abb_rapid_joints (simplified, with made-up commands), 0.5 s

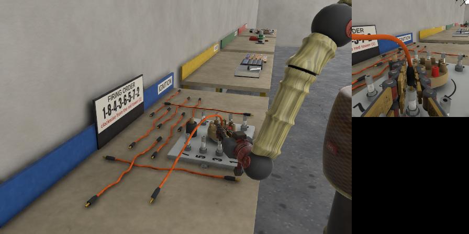R joints -22 40 74 44 -79 91 160, 573 -77 127, 19 -98 -6, -98 -19 -2, 13. Torso joints 394. Base. Camera 768 899 572, -2 -93 -37, -100 2 1
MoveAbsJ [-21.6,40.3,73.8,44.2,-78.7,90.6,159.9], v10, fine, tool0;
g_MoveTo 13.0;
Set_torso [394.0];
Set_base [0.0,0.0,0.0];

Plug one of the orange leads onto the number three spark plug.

MoveAbsJ [-21.6,41.3,73.6,43.6,-78.6,90.3,160.0], v20, fine, tool0;
g_MoveTo 0.3;
